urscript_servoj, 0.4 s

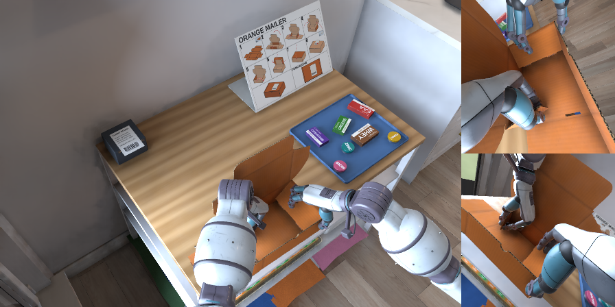R joints 25 12 -17 120 7 -77 9, 635 -96 873, 15 2 -99, 96 22 15, 88, tips 21 3 153, 30 110 155, 6 112 155. L joints 70 29 -64 82 67 -74 -32, 716 73 822, -6 30 -95, -22 92 31, 0, tips 23 -41 153, 30 -60 153, 6 -59 151. Torso joints 518. Base. Camera 275 486 1996, 48 -37 -79, -60 -80 1
servoj([0.4314, 0.2078, -0.2942, 2.0857, 0.1259, -1.3483, 0.1649]) # right
rq_move(67) # right
set_thumb([0.021, 0.003, 0.153]) # right
set_index([0.030, 0.110, 0.155]) # right
set_middle([0.006, 0.112, 0.155]) # right
servoj([1.2261, 0.5014, -1.1188, 1.4355, 1.1709, -1.2999, -0.5604]) # left
rq_move(255) # left
set_thumb([0.023, -0.041, 0.153]) # left
set_index([0.030, -0.060, 0.153]) # left
set_middle([0.006, -0.059, 0.151]) # left
set_torso([0.518])
set_base([0.000, 0.000, 0.0000])

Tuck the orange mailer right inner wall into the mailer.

servoj([0.4260, 0.3436, -0.2757, 2.0858, 0.4305, -1.2664, -0.0348]) # right
set_thumb([0.022, 0.005, 0.153]) # right
set_index([0.030, 0.114, 0.155]) # right
set_middle([0.005, 0.113, 0.155]) # right
servoj([1.2277, 0.4904, -1.1370, 1.4123, 1.1542, -1.3084, -0.5646]) # left
set_thumb([0.024, -0.066, 0.144]) # left
set_index([0.029, -0.047, 0.148]) # left
set_middle([0.006, -0.058, 0.151]) # left
set_torso([0.517])
set_base([0.000, 0.000, -0.0001])
